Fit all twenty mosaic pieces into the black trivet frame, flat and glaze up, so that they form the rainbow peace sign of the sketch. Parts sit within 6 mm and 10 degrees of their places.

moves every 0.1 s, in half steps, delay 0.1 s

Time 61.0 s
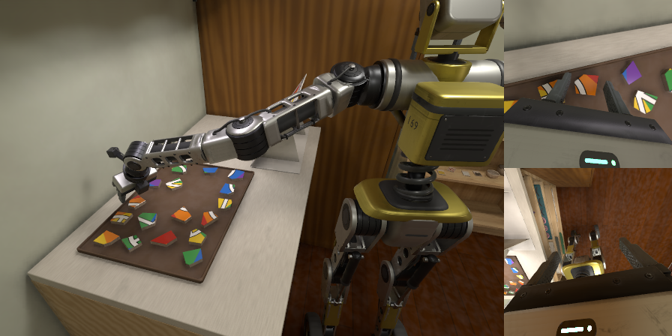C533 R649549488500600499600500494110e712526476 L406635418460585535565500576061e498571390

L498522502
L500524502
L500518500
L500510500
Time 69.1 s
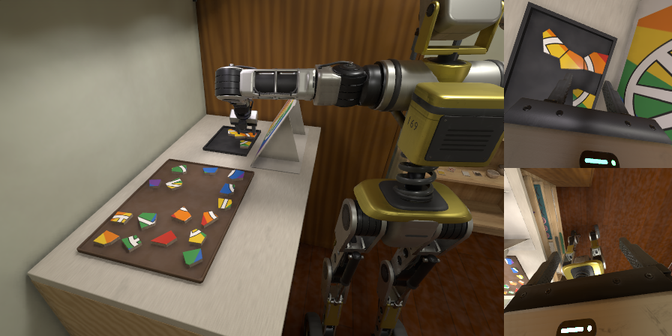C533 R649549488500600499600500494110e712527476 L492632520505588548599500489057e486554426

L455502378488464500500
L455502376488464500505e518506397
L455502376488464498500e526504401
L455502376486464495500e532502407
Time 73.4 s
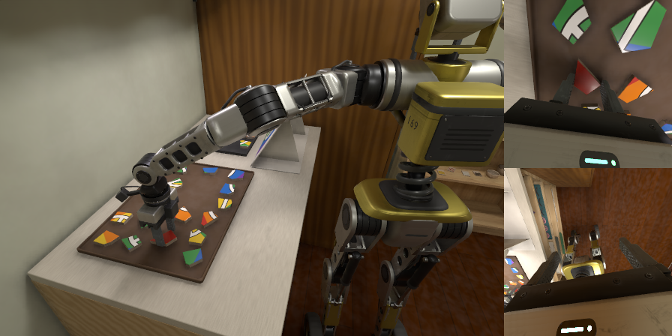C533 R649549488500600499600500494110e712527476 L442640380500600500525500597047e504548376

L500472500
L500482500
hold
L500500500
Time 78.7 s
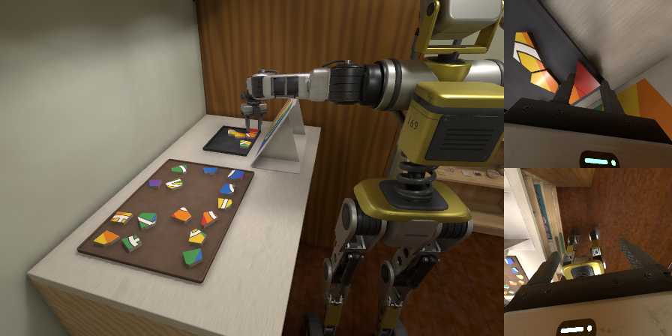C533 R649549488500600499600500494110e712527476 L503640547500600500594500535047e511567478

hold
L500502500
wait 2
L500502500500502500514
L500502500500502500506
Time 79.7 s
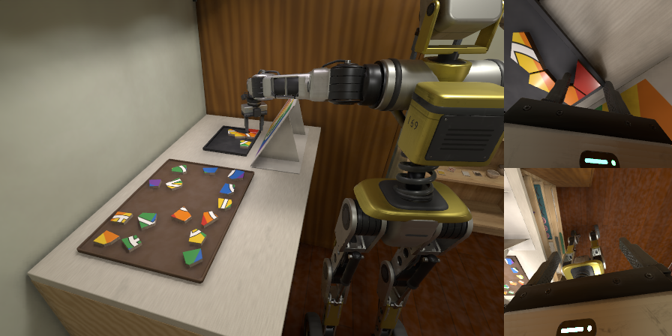C533 R649549488500600499600500494110e712527476 L503641547500600500594500535053e511567478

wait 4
L500492498
L500482496500498500505
L497474486500494500500
L495472472500488500500
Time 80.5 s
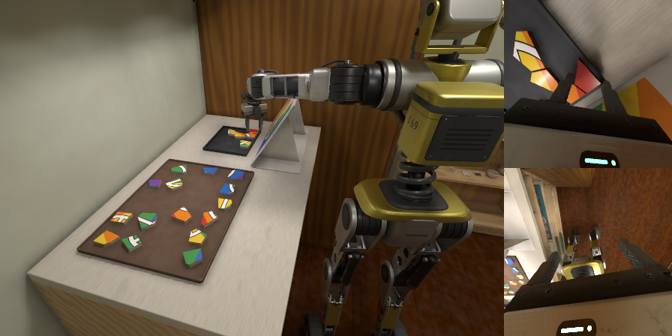C533 R649549488500600499600500494110e712527476 L503638547500600500593500536058e508566476

L490478448500476500500
L485484421500464500503
L480492395500454500500
L479498377500446498503
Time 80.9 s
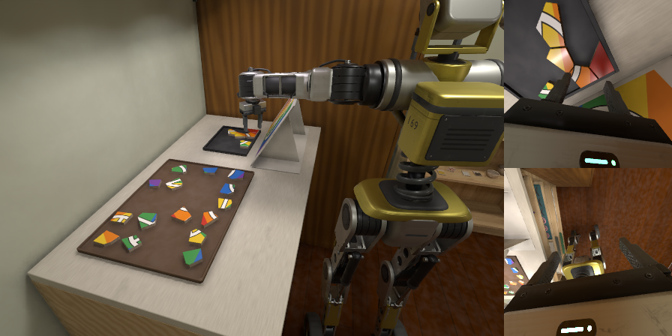C533 R649549488500600499600500494110e712527476 L500634533499600500583500555061e495561459

L477502367500442498500
L475500365498440498500
L475500363498440498500
L475502363498438500503
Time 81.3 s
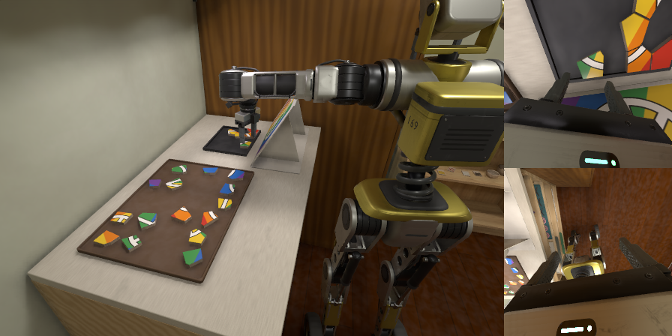C533 R649549488500600499600500494110e712527476 L494633504500600500551500586064e486552433

L475500363500438500500e500446388
L475500365500440498500
L479500377500446498500
L480502389498452500500
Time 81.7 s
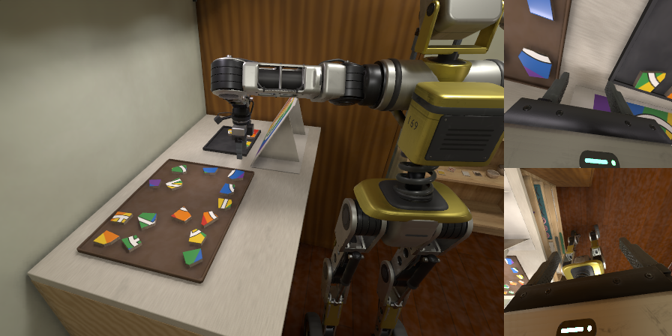C533 R649549488500600499600500494110e712527476 L489634474500600501507499600067e488540410

L485504415498462500500e520474445
L490508440498474500500
L493510466500486500500
L495510484500494500500
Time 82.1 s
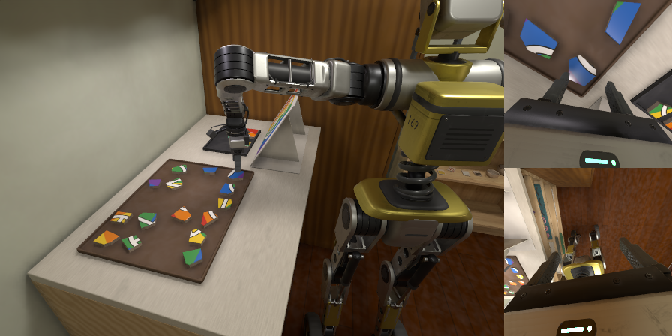C533 R649548488500600499600500494110e712526476 L486635457499600500482500598067e492535400

L498506494
hold
hold
hold
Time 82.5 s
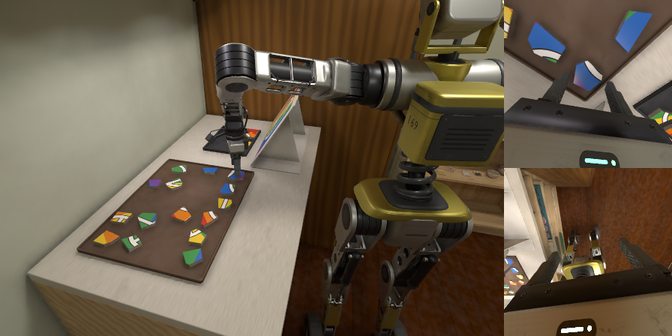C533 R649549488500600499600500494110e712527476 L486636456500600500480500598067e492535400

hold
L500502502
L502504504
L502510504
L502514502
L500518500
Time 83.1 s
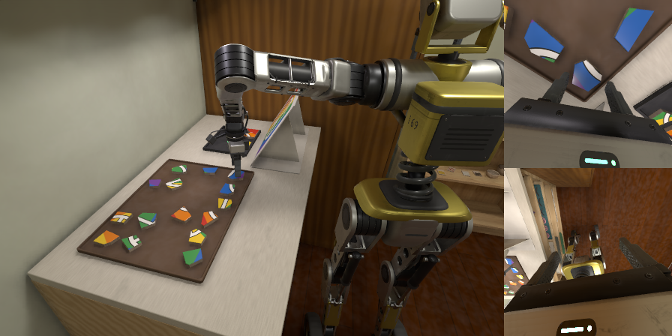C533 R649549488500600499600500494110e712527476 L486638456500600500480500598067e491536402

L500520500
L500514500
L500508500
L500504500
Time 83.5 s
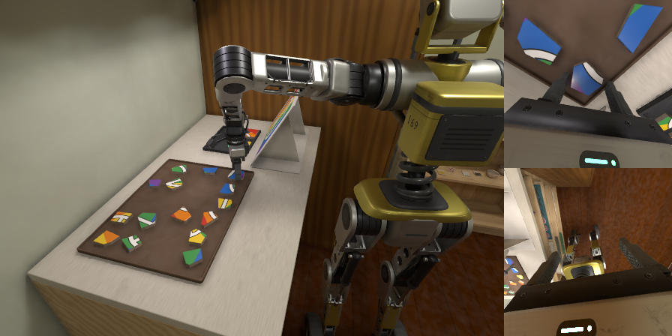C533 R649549488500600499600500494110e712526476 L486641456500600500480500598067e490537404

hold
hold
L500500500500500500479
hold
hold
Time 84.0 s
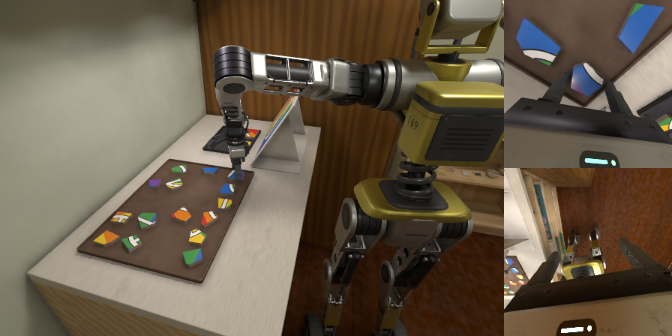C533 R649549488500600499600500494110e712526476 L486641456499600500480500598055e490537404

hold
L500494500
L500486500
L500478500
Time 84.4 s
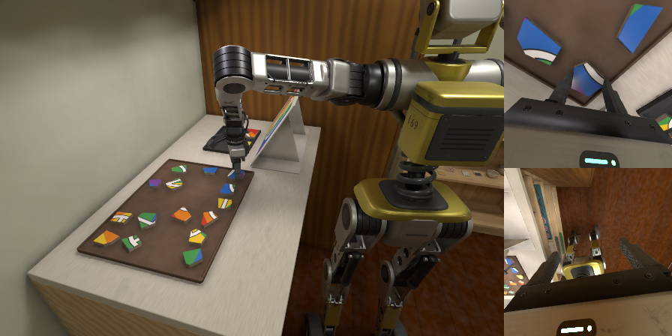C533 R649549488500600499600500494110e712527476 L486640456500600500480500598055e491536403

L500472500
L500474500
hold
hold
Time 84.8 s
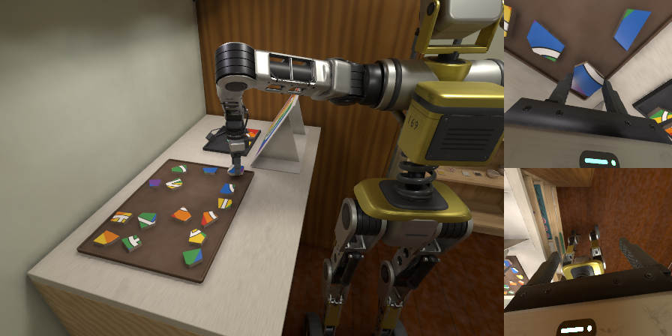C533 R649549488500600499600500494110e712526476 L486635456499600500480500598055e492534401

hold
hold
L500498504500502500500
L498498510500508500500
L491498524500520500500
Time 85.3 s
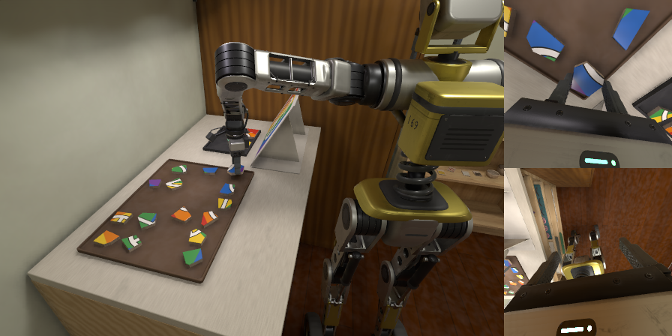C533 R649548488500600499600500494110e712526476 L486635457500600500483500599055e491535401

L486496540500536500500
L478496559500556500500e485528537
L473496579500572500500e482536551
L468496593500586500500e481540565
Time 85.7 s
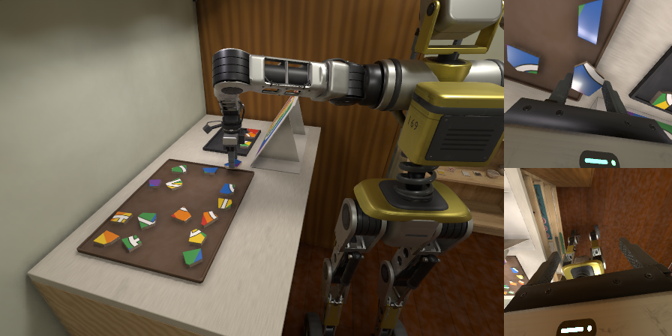C533 R649549488500600499600500494110e712527476 L481634470500600500523500597055e488540410

L464498601500596500500
L462498607500600500500
L464498605500598502500
L466498597502592502500
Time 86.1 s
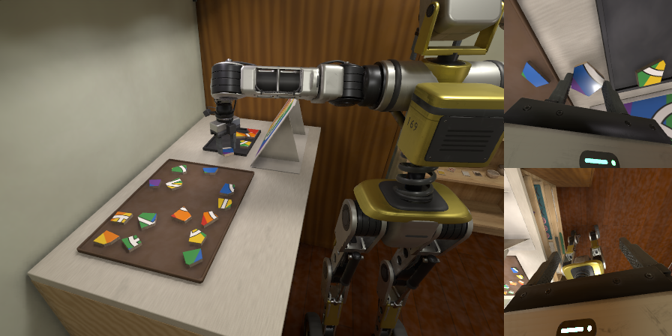C533 R649548488500600499600500494110e712527476 L473634493500600499583500556055e486550428

L469500587502582500500
L475506567500564500500e511524568
L482512545500546502500
L489512528502526502500
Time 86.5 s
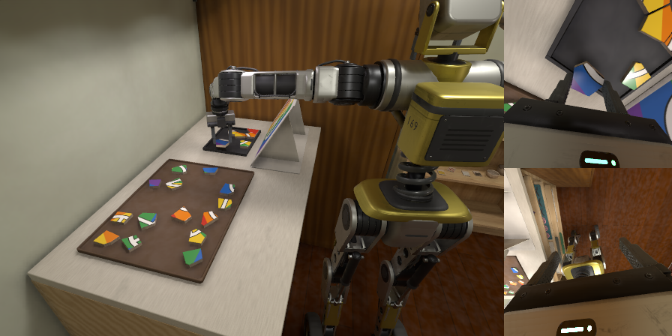C533 R649548488500600499600500494110e712527476 L468635509501600500600499509055e488556444

L496512512500512502500
hold
hold
hold
hold
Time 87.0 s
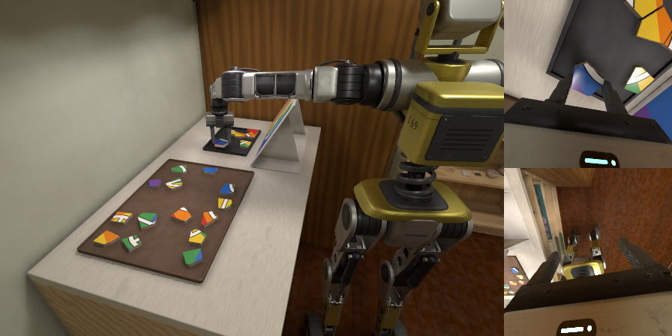C533 R649549488500600499600500494110e712527476 L468637510500600500600500504055e489558446

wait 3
L500506500
L500512502
L502516502
L502516502
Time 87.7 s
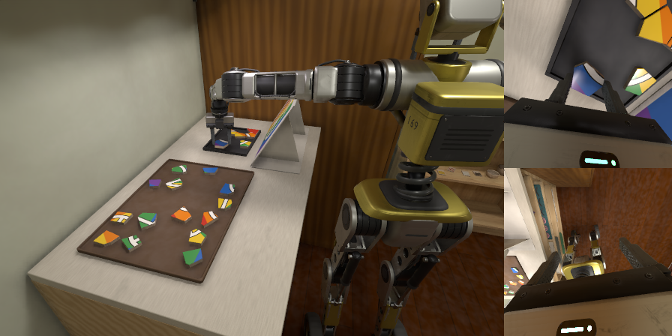C533 R649549488500600499600500494110e712527476 L468639510500600499600500504055e489558446

L500512500
L498508498
hold
hold
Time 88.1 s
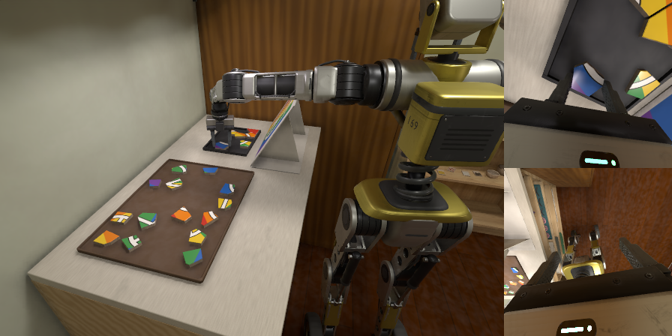C533 R649549488500600499600500494110e712527476 L468641510500600500600500504055e490559447

hold
L500500498500500500514
L500500498500500500506
hold
hold
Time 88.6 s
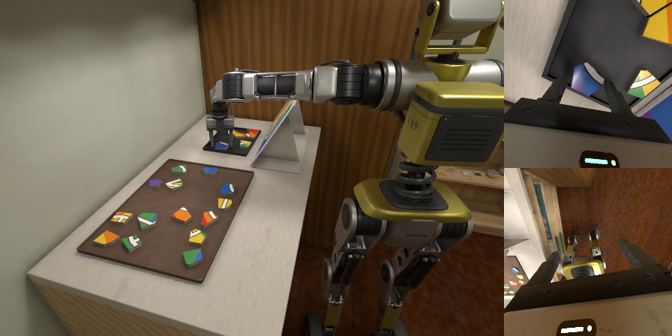C533 R649549488500600499600500494110e712527476 L468641510500600500600500504061e490559447

hold
hold
L500492500
L498484498
L493476486500498500500
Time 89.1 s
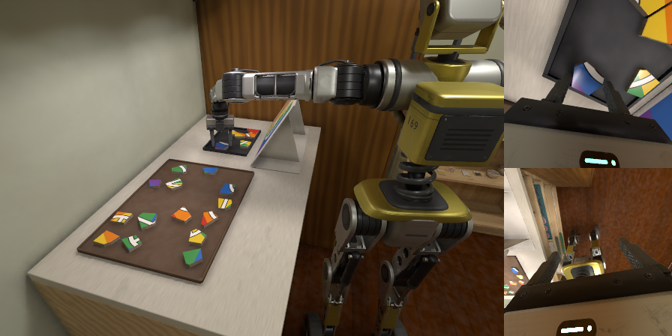C533 R649549488500600499600500494110e712527476 L468639510500600500600500504061e489558446

L485474471500494500504
L474478449500488500500
L463486429500484498500
L452494406500480498500
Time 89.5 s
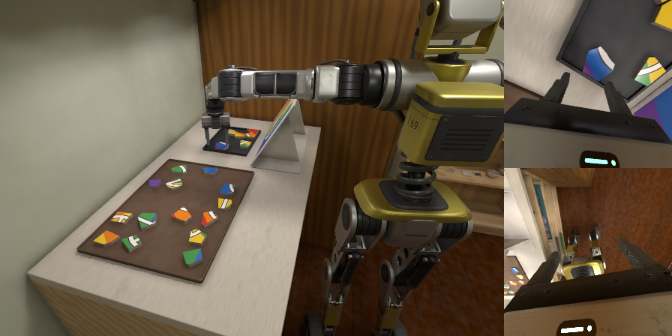C533 R649549488500600499600500494110e712527476 L462634499500600500599500512065e487554436

L444498392500478500500
L440500386500476500500
L438500384500474500500
L439500382500474500503
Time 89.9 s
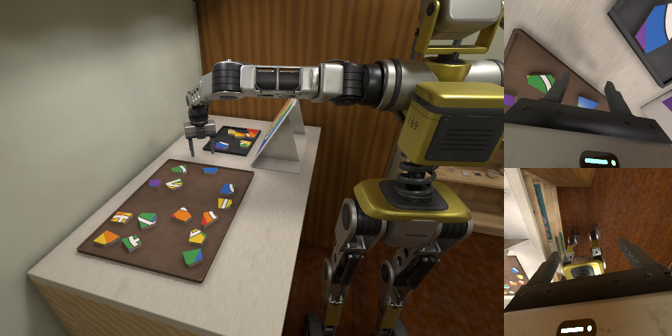C533 R649549488500600499600500494110e712527476 L449634474500600500595500530065e486546422

L438500384500474500500e504486454
L442500392500476500500
L452500406500480500495
L461504426498484500500
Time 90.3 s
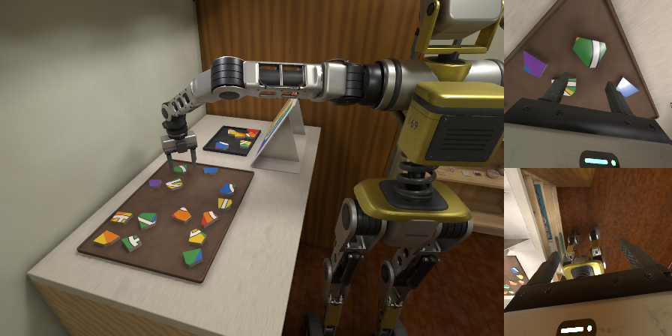C533 R649548488500600499600500494110e712527476 L436634450500600500588500547066e487544413

L472508449500488500500
L485510469
L493508486
L498506496498498500500
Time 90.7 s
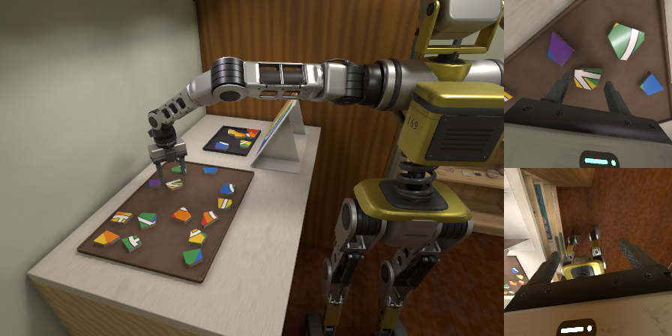C533 R649549488500600499600500494110e712527476 L432636442500600501586499552063e487545413

hold
hold
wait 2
L500506500
L500514500
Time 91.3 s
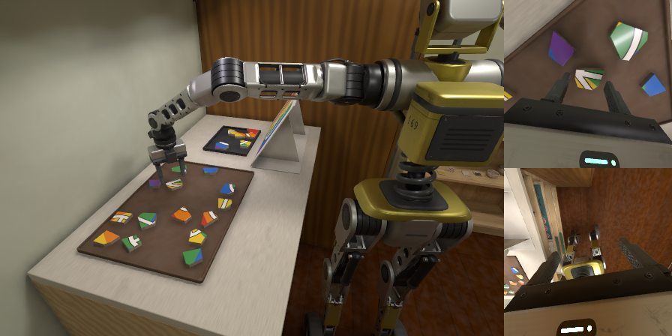C533 R649549488500600499600500494110e712527476 L432636442500600500585500552063e487545414

L500520502
L500522502
L500516500
L500508500
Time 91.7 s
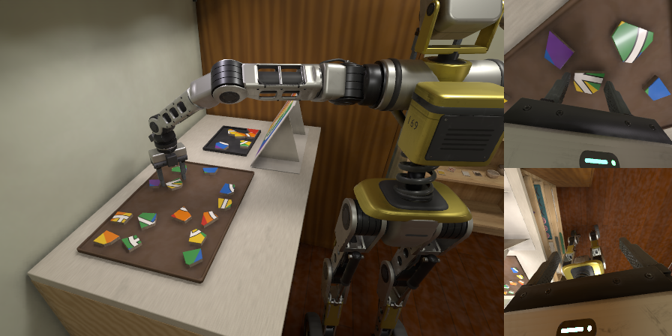C533 R649549488500600499600500494110e712527476 L432641443500600500585500552063e486547416

hold
hold
L500500500500500500480
hold
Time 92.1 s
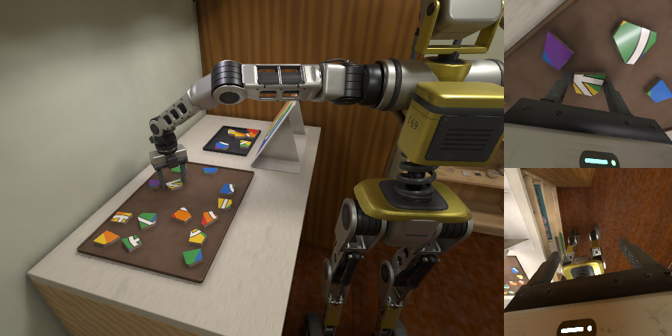C533 R649549488500600499600500494110e712527476 L432641443500600500585500552058e486547417

hold
hold
L500498500
L502490500500500500490
L500482500
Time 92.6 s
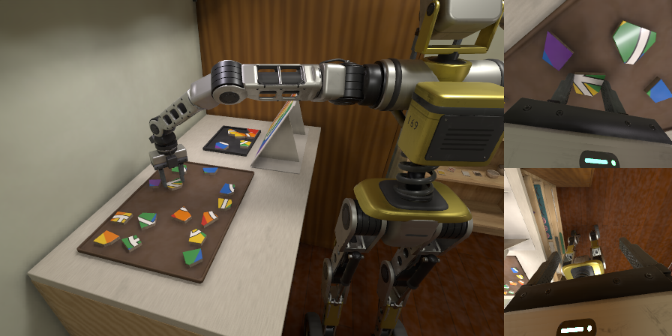C533 R649549488500600499600500494110e712527476 L432641443500600500585500552051e487547416

L498474498
L500470500
L502480500
hold
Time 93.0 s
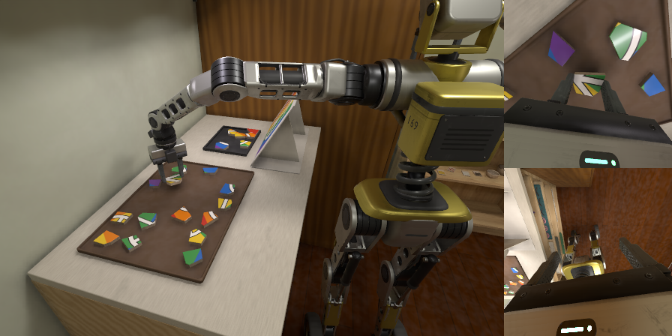C533 R649549488500600499600500494110e712527476 L432635443500600500585500552051e487544413

hold
hold
L502500504500498500500
L504500510500494500500
L511498526500482500500
